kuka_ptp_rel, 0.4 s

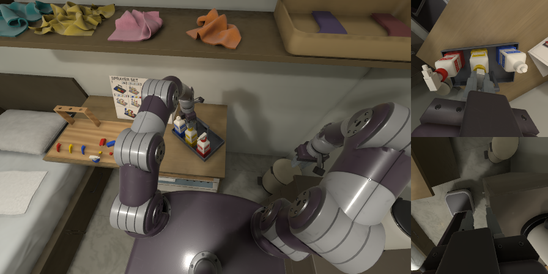R joints 33 -3 51 97 0 35 -33, 329 -360 282, 0 0 -100, 0 -100 0, 31. L joints -4 46 24 66 0 44 129, 549 159 207, 0 0 -100, 81 58 0, 16. Torso joints 826. Base. Camera 13 7 909, 55 6 -84, 11 -99 0

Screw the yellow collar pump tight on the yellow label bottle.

L: PTP_REL {A1 -0.03, A2 0.21, A3 -0.15, A4 -0.14, A5 -0.04, A6 0.17, A7 -46.50}
L: GRIP(0.0)
